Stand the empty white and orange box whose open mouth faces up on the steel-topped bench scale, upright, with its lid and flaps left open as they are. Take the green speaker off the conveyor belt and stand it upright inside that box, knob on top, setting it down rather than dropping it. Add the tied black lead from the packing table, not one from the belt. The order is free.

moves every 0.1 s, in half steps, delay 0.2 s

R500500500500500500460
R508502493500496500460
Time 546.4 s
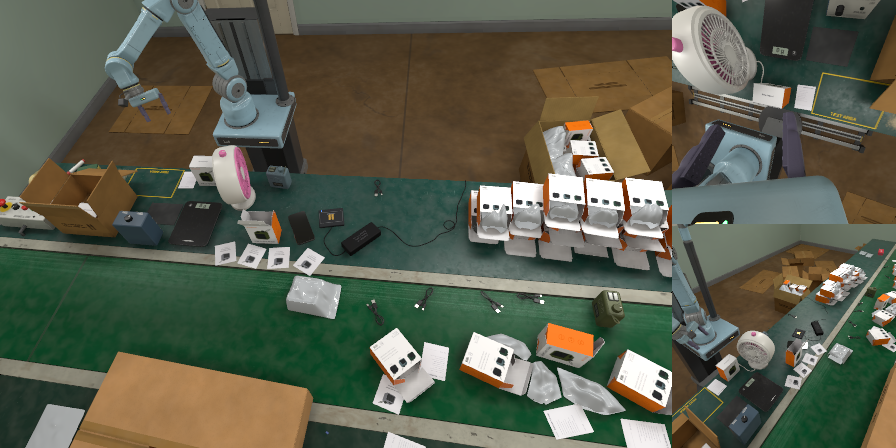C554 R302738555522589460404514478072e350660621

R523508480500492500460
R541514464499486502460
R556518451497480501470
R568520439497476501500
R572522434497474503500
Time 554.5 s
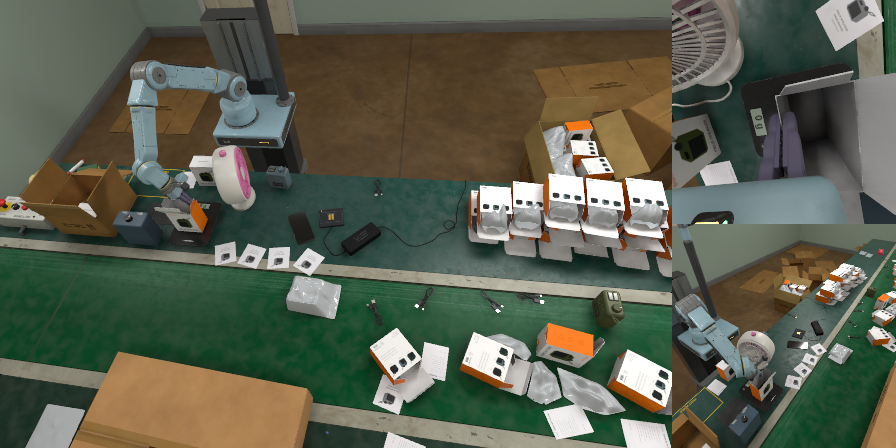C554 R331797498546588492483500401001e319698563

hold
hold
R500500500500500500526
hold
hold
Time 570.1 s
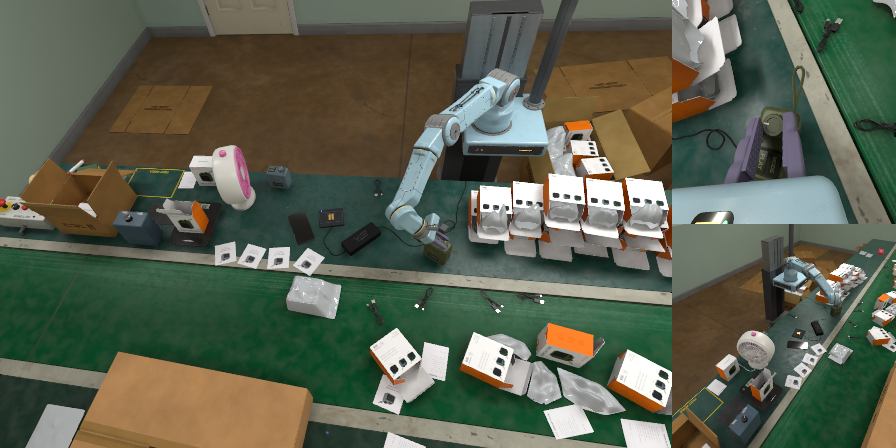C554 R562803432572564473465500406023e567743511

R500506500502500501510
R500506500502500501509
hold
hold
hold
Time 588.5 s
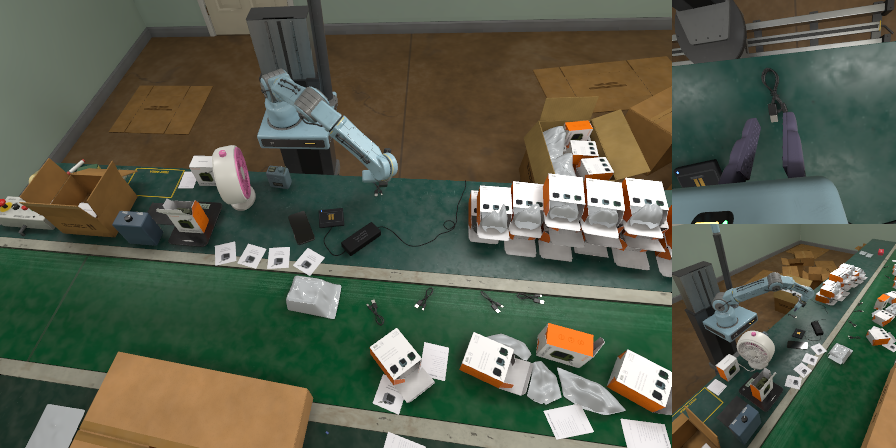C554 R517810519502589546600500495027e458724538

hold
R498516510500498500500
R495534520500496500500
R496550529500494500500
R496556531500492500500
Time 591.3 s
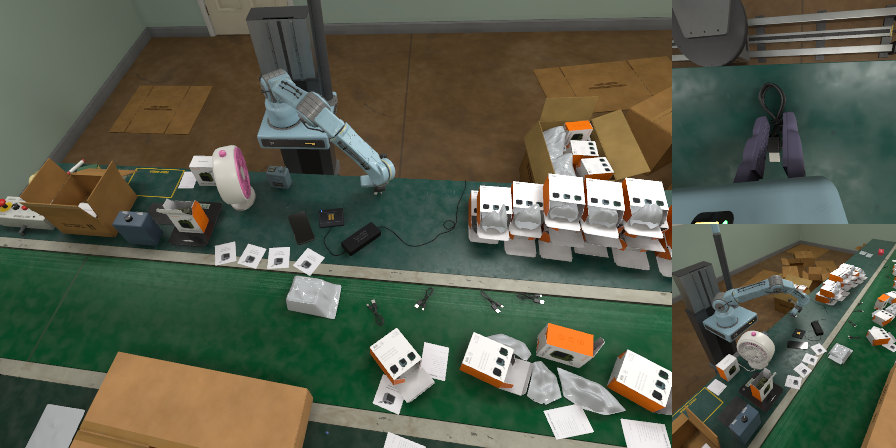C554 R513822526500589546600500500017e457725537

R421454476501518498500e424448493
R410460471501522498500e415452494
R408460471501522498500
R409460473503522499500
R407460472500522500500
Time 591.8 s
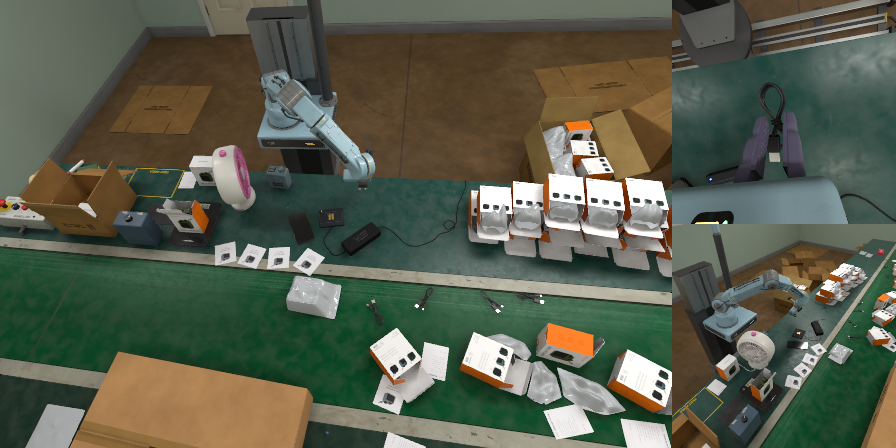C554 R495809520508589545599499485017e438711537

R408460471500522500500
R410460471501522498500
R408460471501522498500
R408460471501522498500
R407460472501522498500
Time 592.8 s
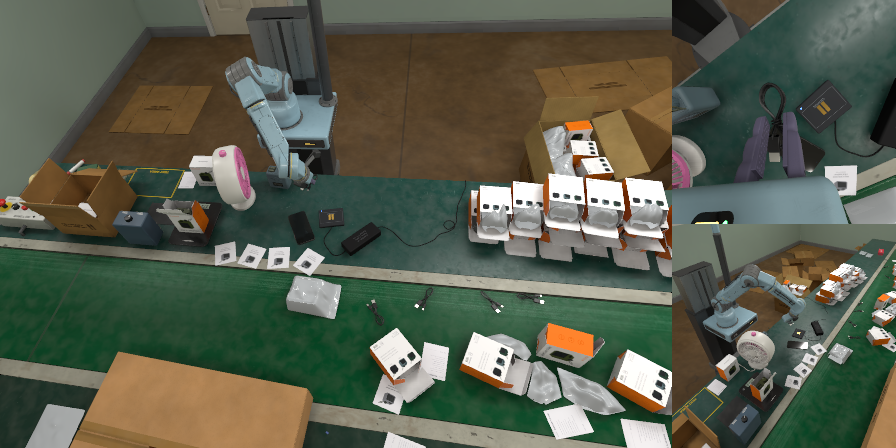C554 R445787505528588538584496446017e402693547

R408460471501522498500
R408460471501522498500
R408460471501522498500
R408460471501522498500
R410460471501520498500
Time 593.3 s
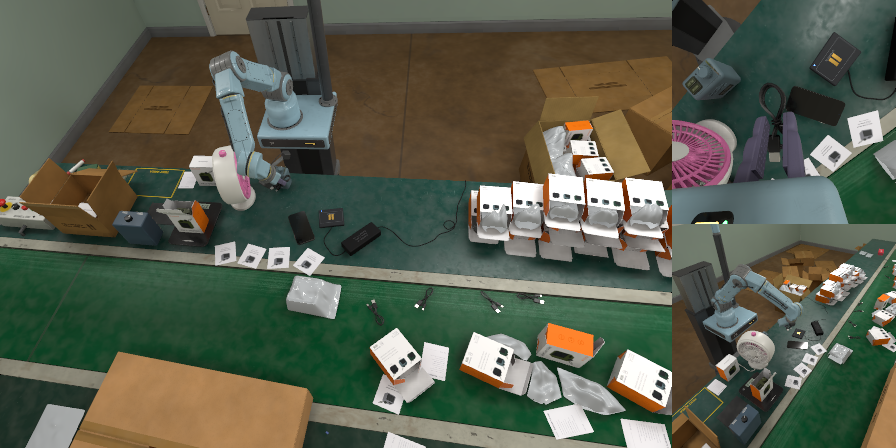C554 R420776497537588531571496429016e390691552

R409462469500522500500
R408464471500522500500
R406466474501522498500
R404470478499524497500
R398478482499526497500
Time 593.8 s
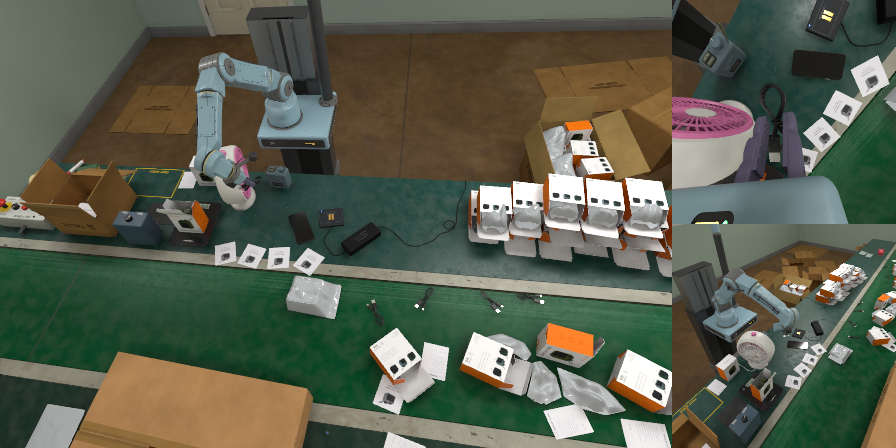C554 R395765489543587524555496417016e381693553

R398486488499526497500
R396494492501526498500
R397504499500526500500e446530506
R397512503498526499500
R398522510498526499500
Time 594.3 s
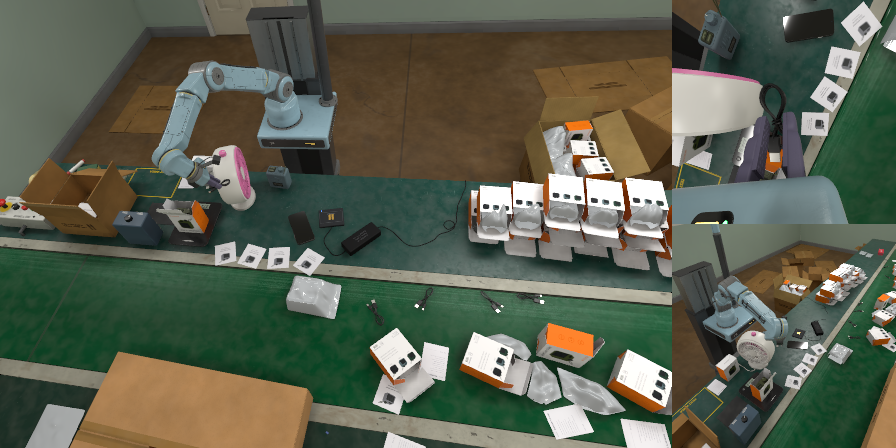C554 R367761485549586513533495406016e368700554

R403528515499524497500
R405536520499524497500
R407540525498524499500
R417540523500522500500
R426536521500520500500
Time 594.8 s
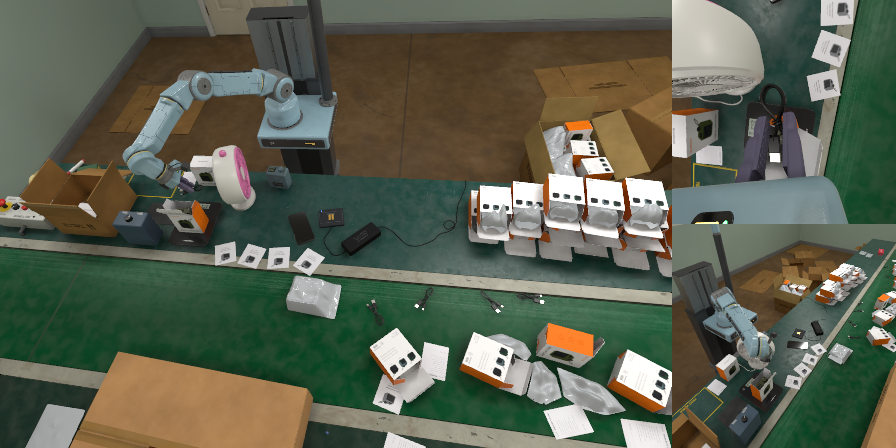C554 R340768489552585500510494401016e355708558

R447528515500514500500
R464518512500510500500
R482510505500506500500
hold
R500498500
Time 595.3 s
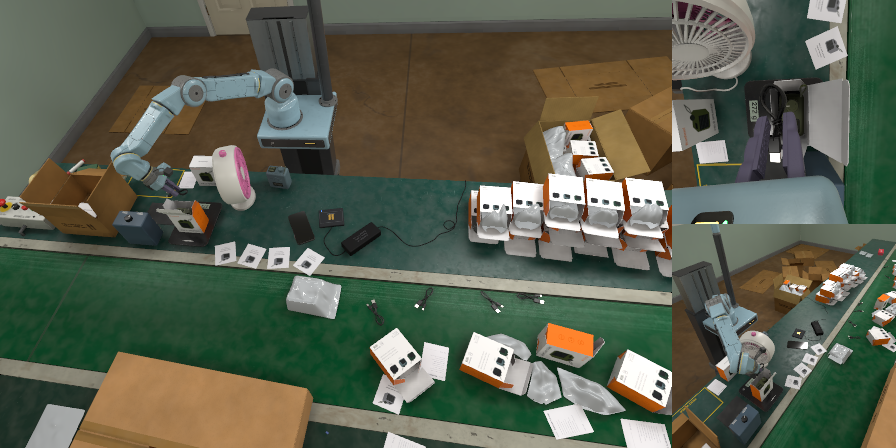C554 R325776493552585493496494400015e348714560

hold
R500502500
R500516496
R499532488500498500500
R498544486500496500500
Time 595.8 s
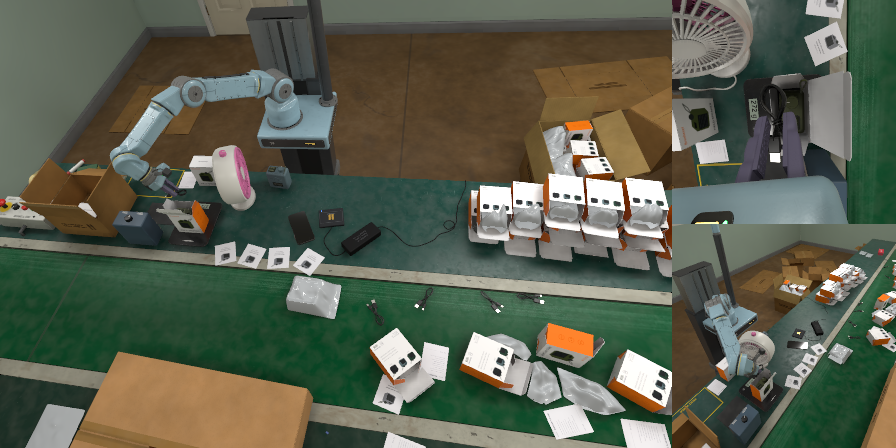C554 R324776493552585492496493400015e348715560

R497548488
R497544492
R500540496
R501536498
R500534500
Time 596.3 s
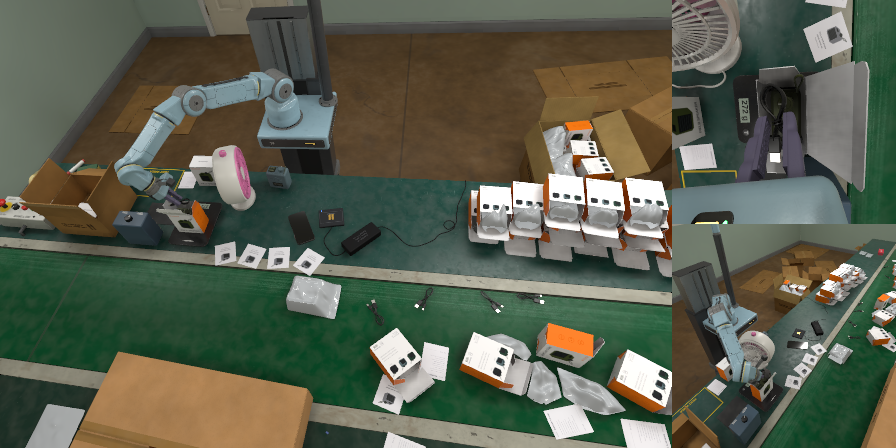C554 R324788490552585493498493400015e346723556

R500528500
R500522500
R500512500
hold
hold
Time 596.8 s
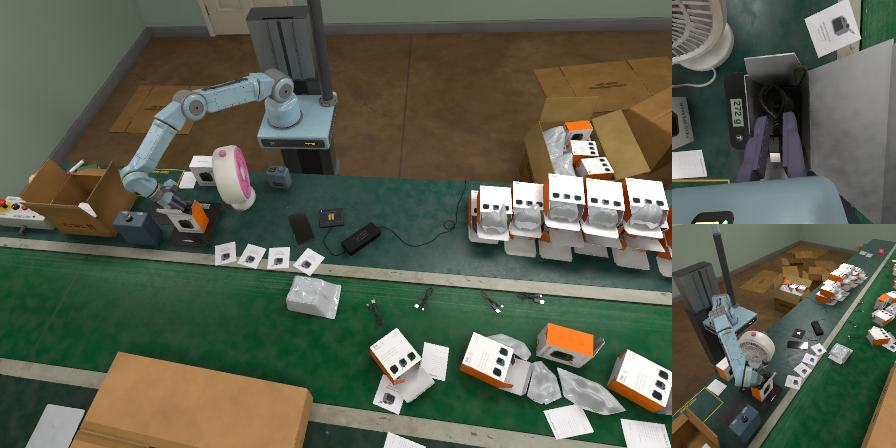C554 R324795490552585493498493400015e345726555

hold
hold
R500500500498500499510
R500500500498500499505
hold
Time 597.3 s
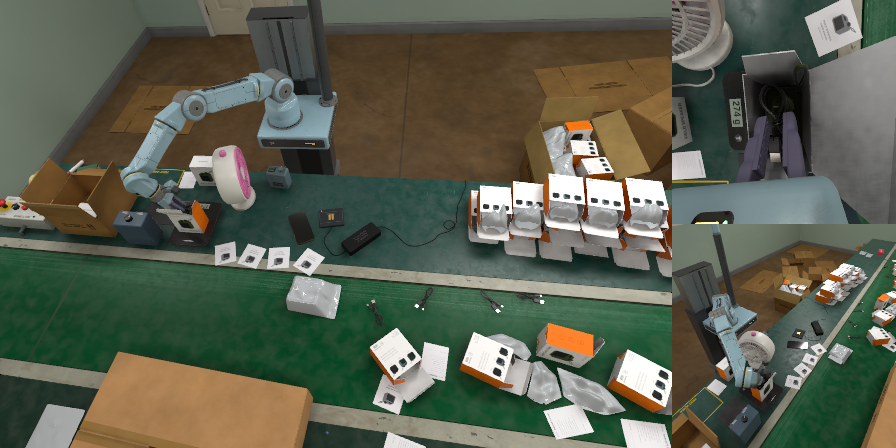C554 R324795490552585493498493400016e345726555

hold
R498496499
R499490497
R500482496
R501472498
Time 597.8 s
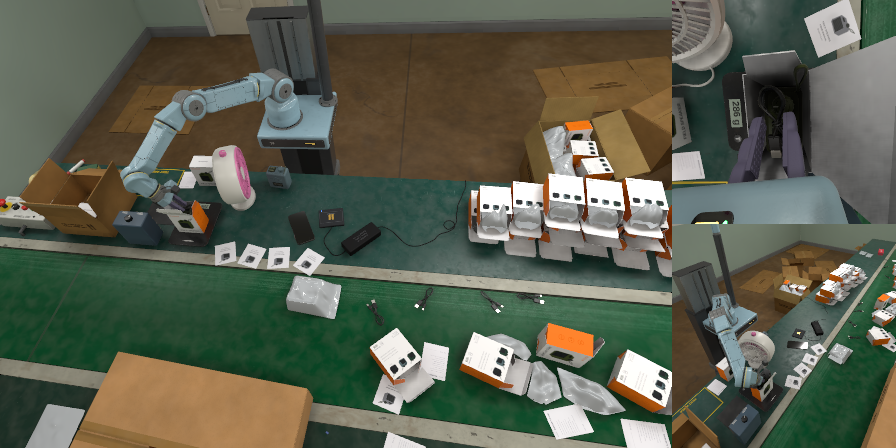C554 R324795490552585492497492400021e345726555

R501464503
R502454510
R502456514
R502464514
R500480509
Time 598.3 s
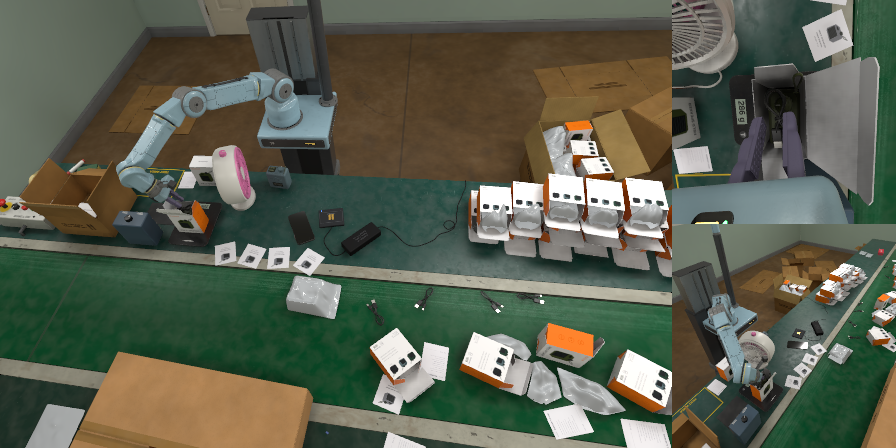C554 R324785491552585492497492400021e347719557

R500492504
hold
hold
R503486503503506499540
R502468510503514499540
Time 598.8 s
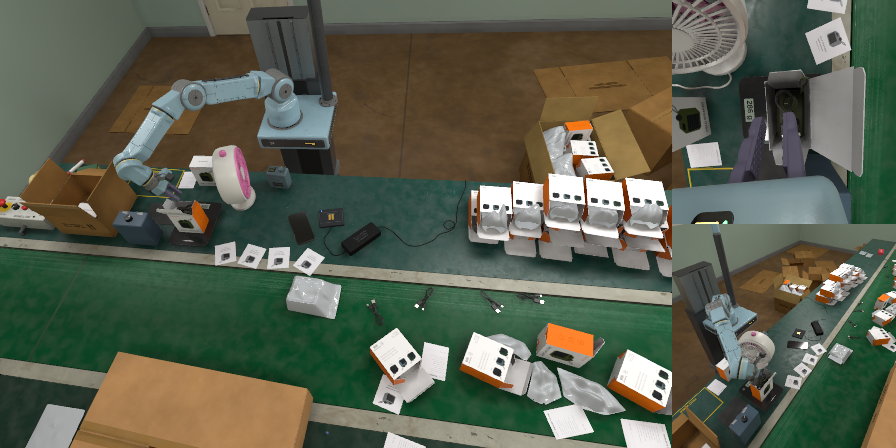C554 R324782493552585492497493400021e347717559

R503448517503522497540e505454531
R503438521504528495540
R506434520505532494500
R506436520507530494500
R504450515504522495500
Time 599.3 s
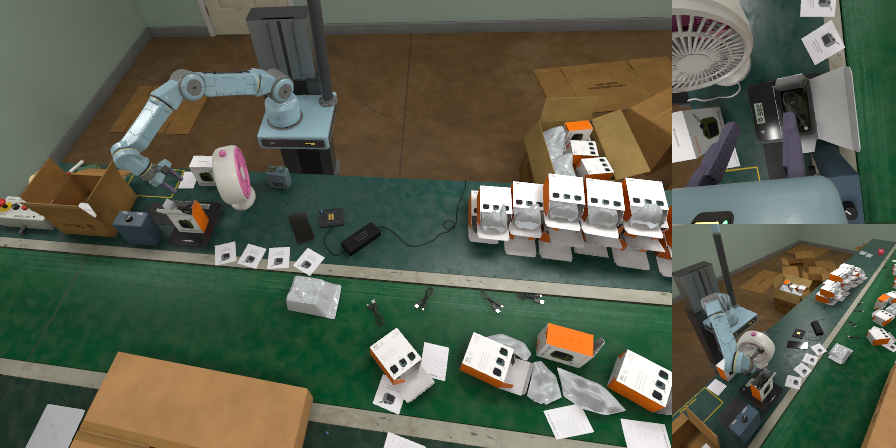C554 R325770497552584485479496402066e350705566

R502466510503516497500
R500484504
hold
R500502500
hold
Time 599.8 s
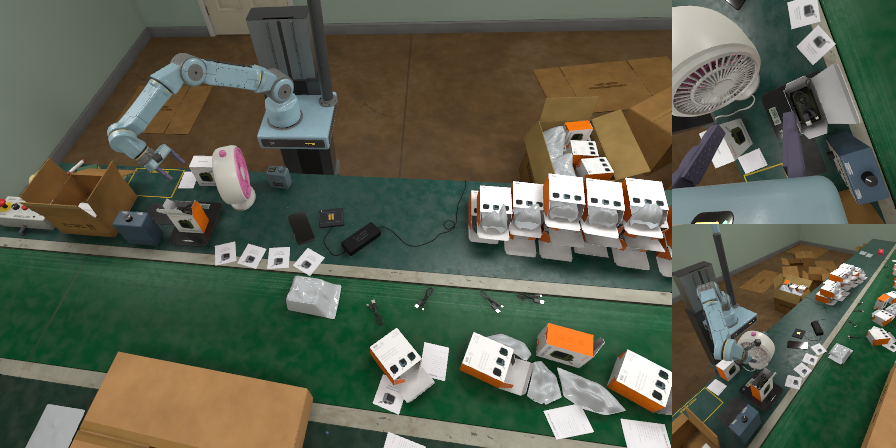C554 R326760499552583480464500407072e352699569

hold
hold
hold
hold
hold
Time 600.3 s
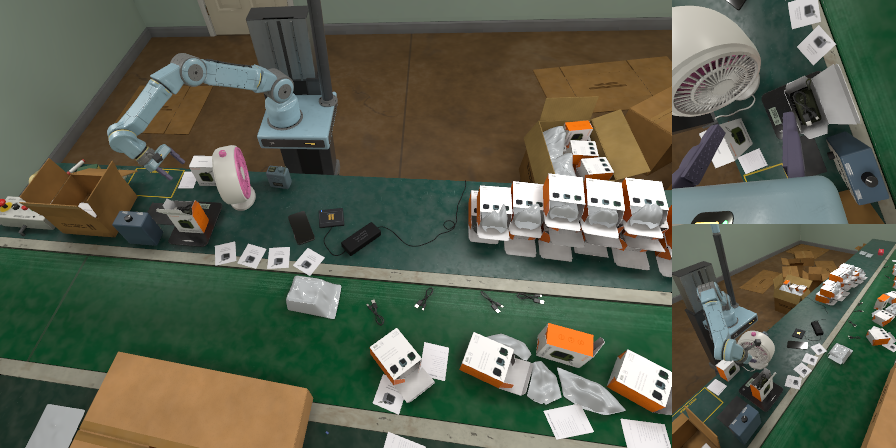C554 R326760499552583480464500407072e352699569

hold
hold
hold
hold
hold
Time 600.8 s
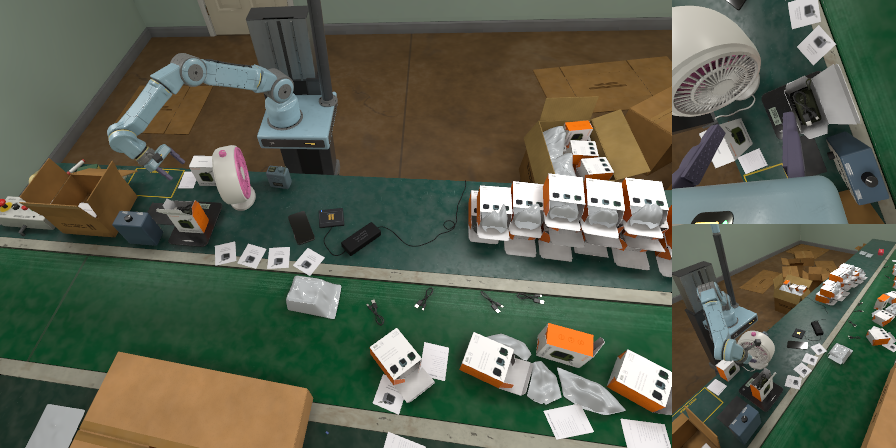C554 R326760499552583480464500407072e352699569

done
